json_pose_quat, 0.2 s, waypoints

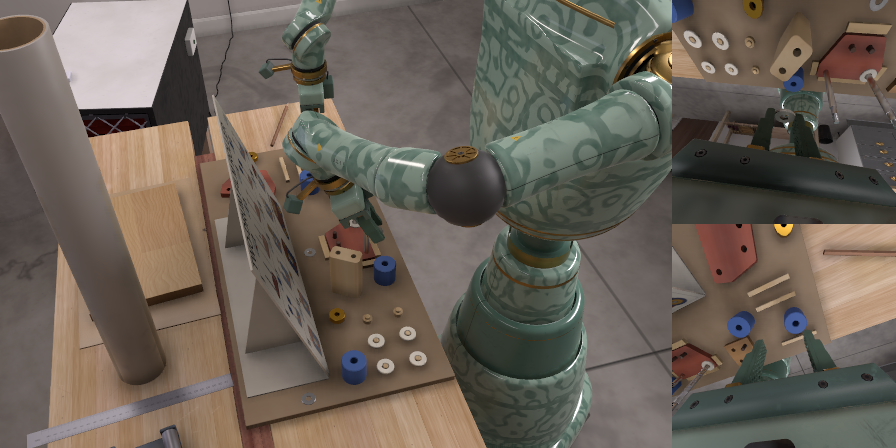R 367 -325 114, -1 0 -100, -26 -97 1, 52. L 373 35 154, -43 13 -89, -27 -96 -1, 26. Base. Camera 679 791 959, -21 -68 -70, -94 33 -3
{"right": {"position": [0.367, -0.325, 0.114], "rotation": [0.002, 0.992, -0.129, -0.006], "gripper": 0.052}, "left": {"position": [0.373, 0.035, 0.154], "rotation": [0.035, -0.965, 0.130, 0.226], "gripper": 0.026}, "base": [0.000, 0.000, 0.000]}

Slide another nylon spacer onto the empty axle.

{"left": {"position": [0.364, -0.004, 0.170], "rotation": [0.051, -0.953, 0.197, 0.225], "gripper": 0.000}}
